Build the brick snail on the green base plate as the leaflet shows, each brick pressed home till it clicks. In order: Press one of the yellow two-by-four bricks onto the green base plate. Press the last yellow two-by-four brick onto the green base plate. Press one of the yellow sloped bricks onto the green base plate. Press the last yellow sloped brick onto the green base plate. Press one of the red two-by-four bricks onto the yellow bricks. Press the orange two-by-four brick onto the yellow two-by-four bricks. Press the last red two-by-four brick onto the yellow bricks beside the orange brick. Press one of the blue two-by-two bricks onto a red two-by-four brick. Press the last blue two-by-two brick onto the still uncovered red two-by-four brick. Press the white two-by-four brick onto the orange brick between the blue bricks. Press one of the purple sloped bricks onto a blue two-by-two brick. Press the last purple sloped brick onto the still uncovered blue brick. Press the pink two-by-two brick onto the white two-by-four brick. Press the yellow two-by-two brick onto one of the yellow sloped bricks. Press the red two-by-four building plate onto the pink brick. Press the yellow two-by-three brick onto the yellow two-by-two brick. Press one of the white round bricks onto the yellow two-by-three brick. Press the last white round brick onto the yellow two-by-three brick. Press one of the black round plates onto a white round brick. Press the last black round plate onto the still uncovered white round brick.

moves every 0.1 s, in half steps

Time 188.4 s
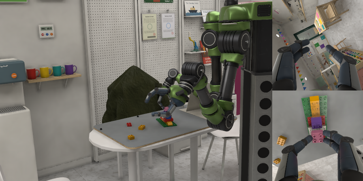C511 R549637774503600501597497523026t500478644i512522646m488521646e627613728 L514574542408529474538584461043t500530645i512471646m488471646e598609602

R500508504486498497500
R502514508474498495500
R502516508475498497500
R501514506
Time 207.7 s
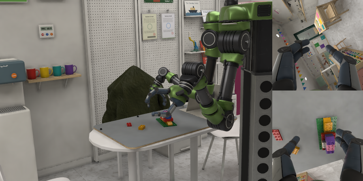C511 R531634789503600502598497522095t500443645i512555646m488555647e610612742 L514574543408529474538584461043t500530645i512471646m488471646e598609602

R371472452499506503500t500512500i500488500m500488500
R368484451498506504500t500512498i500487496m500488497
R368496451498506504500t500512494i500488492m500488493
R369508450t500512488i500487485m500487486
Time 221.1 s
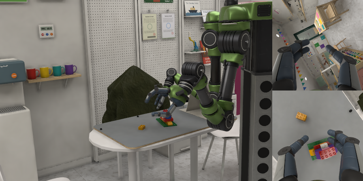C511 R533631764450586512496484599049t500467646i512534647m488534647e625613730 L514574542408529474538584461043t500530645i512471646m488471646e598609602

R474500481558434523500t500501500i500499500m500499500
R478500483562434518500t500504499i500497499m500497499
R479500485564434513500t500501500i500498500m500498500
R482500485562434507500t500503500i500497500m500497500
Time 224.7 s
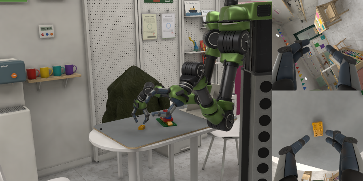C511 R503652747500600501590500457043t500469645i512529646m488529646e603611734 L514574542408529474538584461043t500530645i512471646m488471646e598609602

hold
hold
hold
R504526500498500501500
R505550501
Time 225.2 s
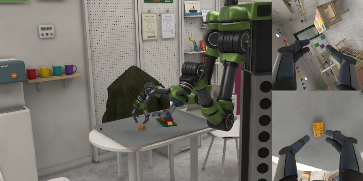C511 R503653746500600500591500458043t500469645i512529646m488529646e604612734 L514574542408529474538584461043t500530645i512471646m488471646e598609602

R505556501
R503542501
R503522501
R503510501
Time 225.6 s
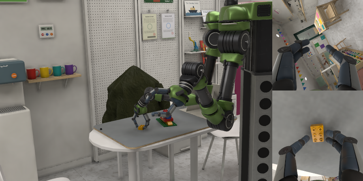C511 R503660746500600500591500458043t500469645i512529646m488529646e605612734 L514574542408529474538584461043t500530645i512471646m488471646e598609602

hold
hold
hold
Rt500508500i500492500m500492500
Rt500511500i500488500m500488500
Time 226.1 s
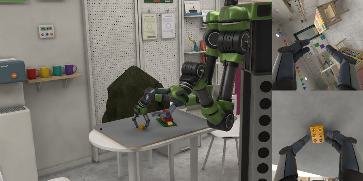C511 R504661746500600500591500458036t500473645i512526646m488526647e606612734 L514574542408529474538584461043t500530645i512471646m488471646e598609602

Rt500508500i500493500m500492500
Rt500503499i500497499m500497499
Rt500508497i500495498m500495498
Rt500513495i500491497m500491497
R501486502500502500500
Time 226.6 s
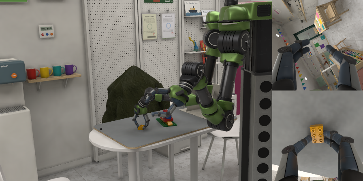C511 R504661746500600500591500458027t500478644i512522646m488522646e606612734 L514574542408529474538584461043t500530645i512471646m488471646e598609602

R502462503500508500500t500512496i500489497m500489497
R501444509500526500500
R501438513500552500500
R499442522497576499500
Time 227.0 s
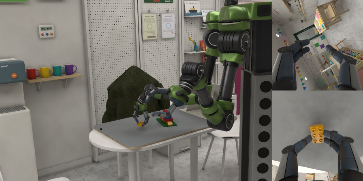C511 R504654748500600500585500447026t500478644i512522646m488522646e604612734 L514574542408529474538584461043t500530645i512471646m488471646e598609602

R500448531499588498500
R500458539500594500500
R500468547500594500500
R499478552500596500500
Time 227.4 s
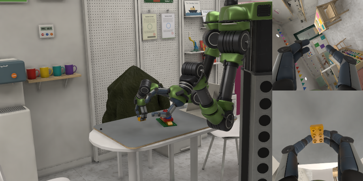C511 R503647753499600499548499412026t500478644i512522646m488522646e596610734 L514574542408529474538584461043t500530645i512471646m488471646e598609602

R499488557502596499500
R499496559502594499500
R499502559502594499500
R500508558500594500500
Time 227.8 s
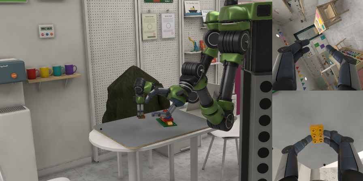C511 R503646762499600499496499400026t500478644i512522646m488522646e587607736 L514574542408529474538584461043t500530645i512471646m488471646e598609602

R500512558500594500500
R501516560501592509500
R502520562503586524500
R505522562503582536500
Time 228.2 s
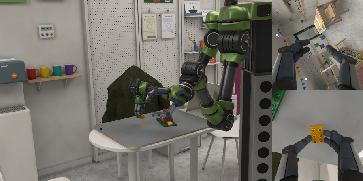C511 R502648772494600501447497415026t500478644i512522646m488522646e581604741 L514574542408529474538584461043t500530645i512471646m488471646e598609602

R508524560500580542500
R510522559496582544500
R511520557493582542500
R512518551489582539500
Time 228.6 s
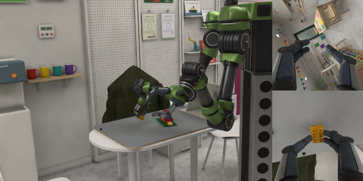C511 R503652781472596507417480448026t500478644i512522646m488522646e586606743 L514574542408529474538584461043t500530645i512471646m488471646e599609602

R513516548486584539500
R516512546482584536500
R520510544480584533500
R522506540478586530500
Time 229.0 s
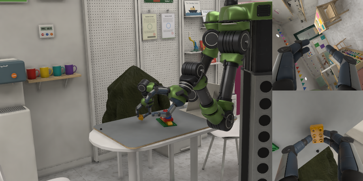C511 R505654789458589516409459493026t500478644i512522646m488522646e591607746 L514574542408529474538584461043t500530645i512471646m488471646e598609602

R526504536476586526500
R529500532474586523500
R532496530473586521500
R536492525469584519500
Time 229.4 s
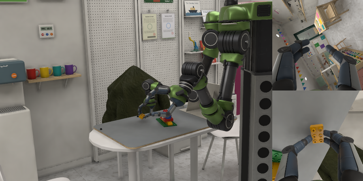C511 R509655795456586525424449541026t500478644i512522646m488522646e595608747 L514574543408529474538584461043t500530645i512471646m488471646e598609602

R537490519468584517500
R539486514466584514500
R539482511464584510500
R541480506459584506500
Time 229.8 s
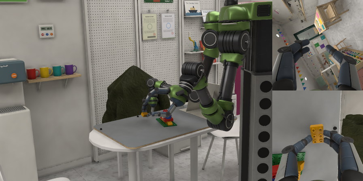C511 R515653798462588529458455579026t500478644i512522646m488522646e599609748 L514574543408529474538584461043t500530645i512471646m488471646e598609602

R542478503457582503500
R544474499457582498500
R546472498456582494500
R549470496456580489500
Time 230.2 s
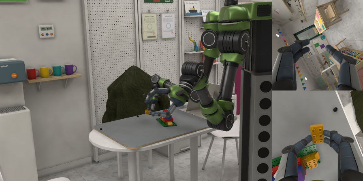C511 R522649798474594522501477597026t500478644i512522646m488522646e602610749 L514574543408529474538584461043t500530645i512471646m488471646e598609602

R551468495457580484500
R554468493460580477500
R558468491466578471500
R558472488475580473500
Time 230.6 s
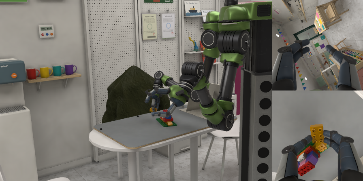C511 R531644797492599508543496590026t500478644i512522646m488522646e603610750 L514574543408529474538584461043t500530645i512471646m488471646e598609602

R558478488482586483500
R557486489490590492500
R557498489496594498500
R548510490499588498500
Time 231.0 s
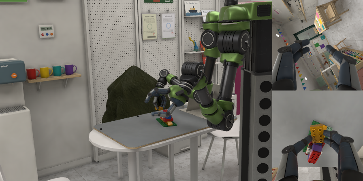C511 R540642795502600501581498559026t500478644i512522646m488522646e610612745 L514574543408529474538584461043t500530645i512471646m488471646e598609602

R533520492500578500500t500511497
R519522496502560499500
R509516499
hold
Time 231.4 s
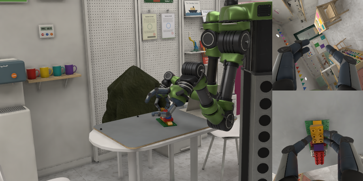C511 R544645794503600500597497526027t500478644i512521646m488521646e616613738 L514574542408529474538584461043t500530645i512471646m488471646e598609602

hold
hold
hold
R503504501501500502500
R504510500501502502500
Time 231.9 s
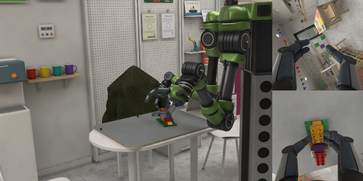C511 R544645794503600501597497524027t500478645i512521646m488521646e617613738 L514574543408529474538584461043t500530645i512471646m488471646e598609602

R504516500
R504518500499502503500
R503516501
R503512501
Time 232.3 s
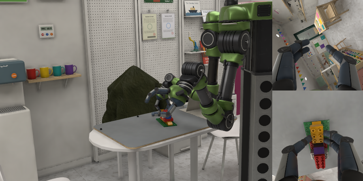C511 R545648794502600501597498523027t500478645i512521646m488521646e618613736 L514574543408529474538584461043t500530645i512471646m488471646e598609602

R503512501
R503514501
R502516499
R503522498
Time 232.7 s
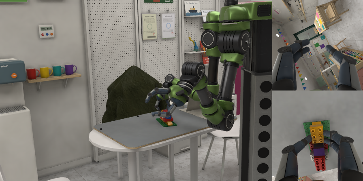C511 R545649794501600501597499523026t500478644i512521646m488521646e618613736 L514574542408529474538584461043t500530645i512471646m488471646e598609602

R504526500
R504526500
hold
hold
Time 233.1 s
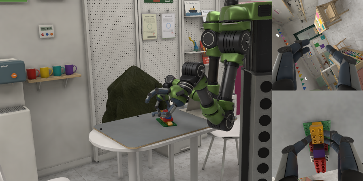C511 R545651794501600501597499523026t500478644i512521646m488521646e618613736 L514574542408529474538584461043t500530645i512471646m488471646e598609602

R503508501
R503496501
R503494501
hold
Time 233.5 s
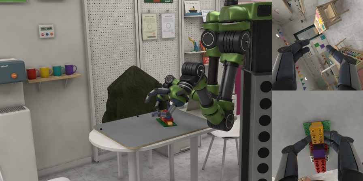C511 R545651794502600501597498523027t500478644i512521646m488521646e618613736 L514574542408529474538584461043t500530645i512471646m488471646e598609602

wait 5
Rt500506498i500495499m500495499
Rt500499500i500499500m500499500
Rt500498500i500501500m500501500
Rt500497500i500503500m500503500
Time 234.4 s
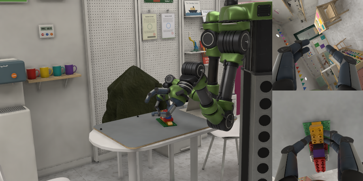C511 R545650794502600501597498523030t500475645i512522646m488522647e618613736 L514574543408529474538584461043t500530645i512471646m488471646e598609602

Rt500497500i500504500m500504500
Rt500497500i500504500m500504500
R502500499i500504500m500504500
Rt500498500
Ri500502500m500502500
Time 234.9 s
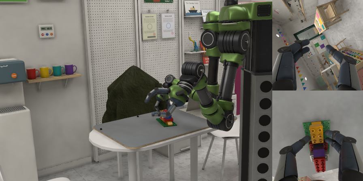C511 R545650794502600501597498523039t500472645i512527647m488528647e618613736 L514574543408529474538584461043t500530645i512471646m488471646e598609602

R501496502t500499501
R494474506
R484448512
R467422522500498500500
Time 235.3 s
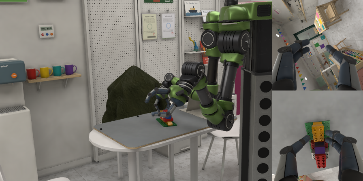C511 R543645795502600501597498523040t500471646i512528647m488528647e617613737 L514574542408529474538584461043t500530645i512471646m488471646e598609602

R451406532500496500500
R438398540500494500500
R430396542500494500500t500499500
R426398545500494500500
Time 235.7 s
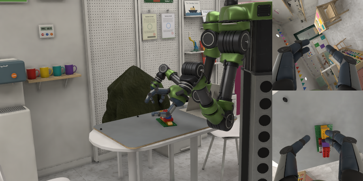C511 R533629801502600501597498526040t500471646i512528647m488528647e606611748 L514574543408529474538584461043t500530645i512471646m488471646e598609602

R426400547498494501500
R424402548499494503500
R424402548499494503500
R421404548501494502500
